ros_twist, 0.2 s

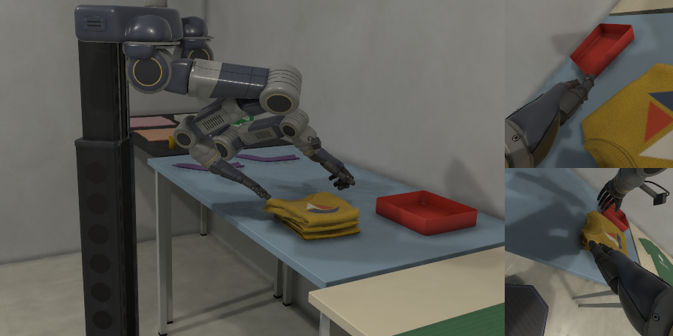R 237 -16 69, 0 0 -100, 93 38 0, 30, tips 55 104 74, 27 144 97, 4 153 102, -17 144 98, -40 123 85. L 510 145 71, 0 0 -100, -92 -39 0, 0, tips 64 -95 80, 23 -81 105, 5 -84 111, -13 -78 106, -32 -69 91. Base. Camera 480 -1511 564, -12 96 -25, 99 13 2

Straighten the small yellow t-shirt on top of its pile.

right_twist: {linear: {x: -0.001, y: 0.000, z: -0.049}, angular: {x: -0.01, y: -0.01, z: 0.20}}
right_gripper: {position: 0.029}
right_thumb: {thumb_x: 0.000, thumb_y: 0.000, thumb_z: 0.000}
right_index: {index_x: 0.000, index_y: 0.000, index_z: 0.000}
right_middle: {middle_x: 0.000, middle_y: 0.000, middle_z: 0.000}
right_ring: {ring_x: 0.000, ring_y: 0.000, ring_z: 0.000}
right_little: {little_x: 0.000, little_y: 0.000, little_z: 0.000}
left_twist: {linear: {x: -0.006, y: -0.005, z: -0.044}, angular: {x: 0.00, y: 0.00, z: 0.21}}
left_gripper: {position: 0.000}
left_thumb: {thumb_x: 0.000, thumb_y: 0.000, thumb_z: 0.000}
left_index: {index_x: 0.000, index_y: 0.000, index_z: 0.000}
left_middle: {middle_x: 0.000, middle_y: 0.000, middle_z: 0.000}
left_ring: {ring_x: 0.000, ring_y: 0.000, ring_z: 0.000}
left_little: {little_x: 0.000, little_y: 0.000, little_z: 0.000}
cmd_vel: {linear: {x: 0.000, y: 0.000}, angular: {z: 0.00}}
